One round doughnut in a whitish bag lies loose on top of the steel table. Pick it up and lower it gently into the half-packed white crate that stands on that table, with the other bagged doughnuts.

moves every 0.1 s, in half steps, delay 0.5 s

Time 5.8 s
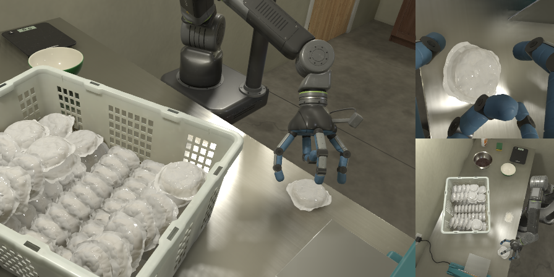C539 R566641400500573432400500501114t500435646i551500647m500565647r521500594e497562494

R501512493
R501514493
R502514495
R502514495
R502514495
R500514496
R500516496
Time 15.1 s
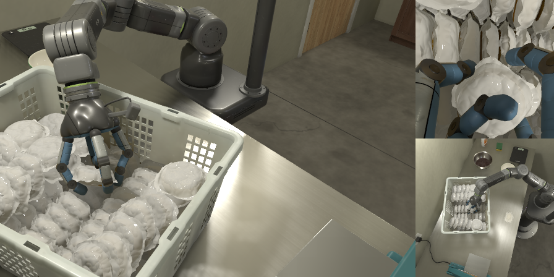C539 R462629378525582449410500457044t500477647i542500647m501537645r521500594e446595500

Rt500479502m499518502
Rt500476501m500518500
Rt500476499
Rt500482498m500507499
hold
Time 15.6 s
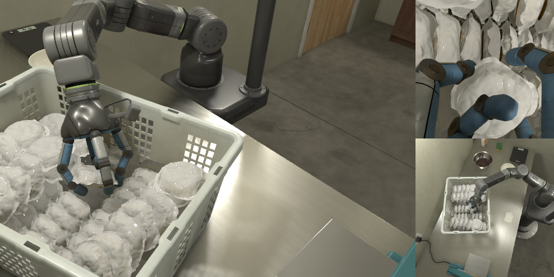C539 R462629378525582449410500457052t500473647i546500647m501542646r521500594e446595500

hold
hold
hold
R500492500
R500480500
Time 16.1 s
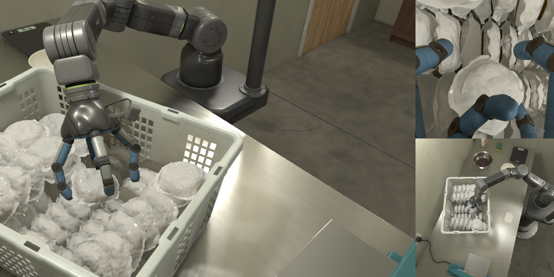C539 R462629378525582449410500457106t500440647i552500647m500562646r520500594e446595500

R500460500
R499440503
R498418505
R496402509
R493392513
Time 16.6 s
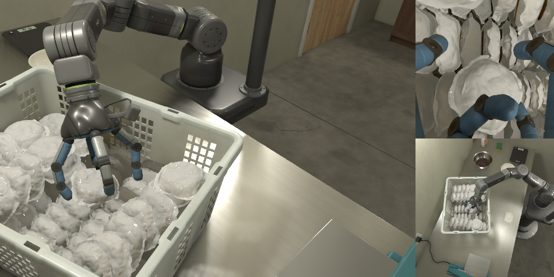C539 R462629378525582449410500457109t500438647i552500647m500563646r521500594e446595500

R492388515
R494390519
R491398521
R494428514
hold
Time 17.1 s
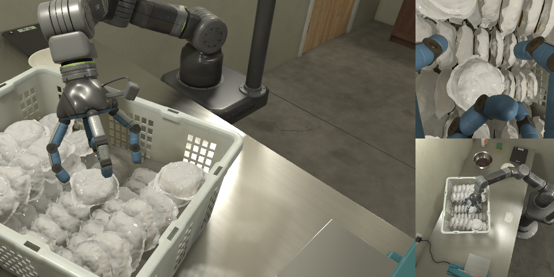C539 R462615379525582449410500457109t500438647i552500647m500563646r521500594e450589498

hold
hold
R500500500
hold
R496484509t500504500i506500500m500496500r471500538
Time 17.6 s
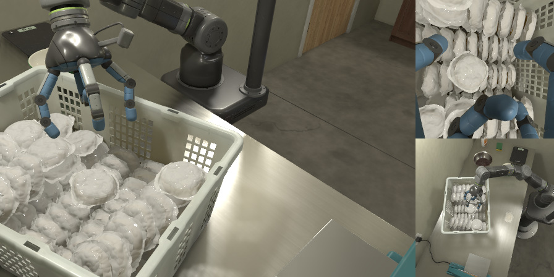C539 R460596382525582449410500457109t500438647i552500647m500563646r521500594e456584496

R486456525t500498500i512500500m500501500r418500553
R478428543t500492500i516500500m500507500r415500546
R473414552t500485500i518500500m500514500r429500520
R478424548t500484500i519500499m500518500r455500500
R486450530t500485500i518500499m500518500r471500498
R494478514
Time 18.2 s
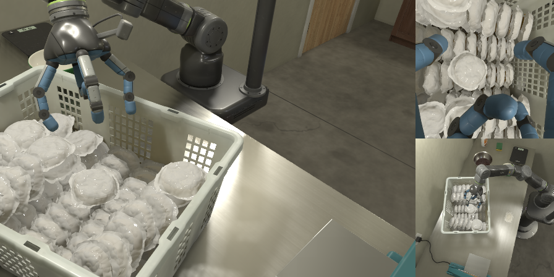C539 R460594383525582449410500457106t500439647i555500647m500561646r512500613e457582496

Rt500493500
Rt500495499
Rt500498499
Rt500501500
Rt500501500
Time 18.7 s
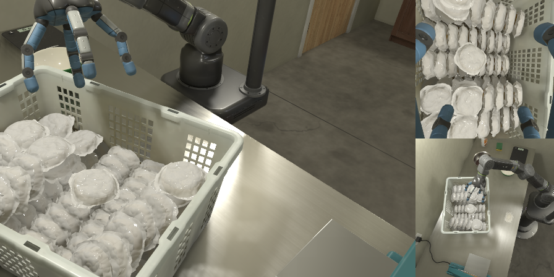C539 R456580391525582449410500457148t500419647i582500646m500583647r419500647e460577498

hold
hold
hold
hold
hold
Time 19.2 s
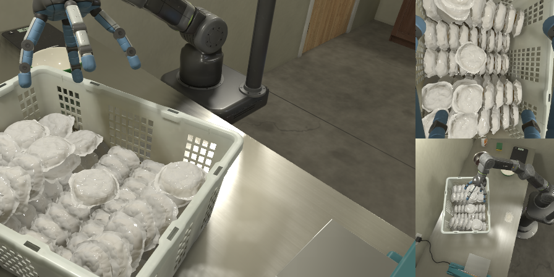C539 R456580392525582449410500457150t500414646i586500646m500586647r414500646e460577498

hold
hold
hold
hold
hold
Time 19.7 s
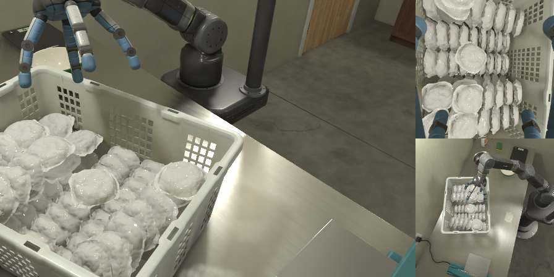C539 R456580392525582449410500457150t500414646i586500646m500586647r414500646e460577498

hold
hold
hold
hold
hold
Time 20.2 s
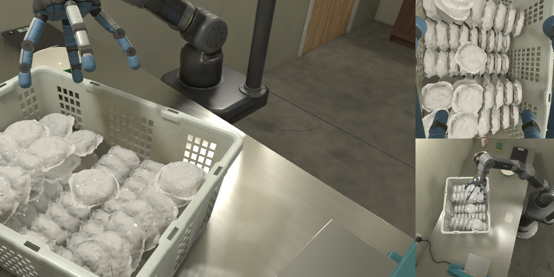C539 R456580392525582449410500457150t500414646i586500646m500586647r414500646e460577498

done
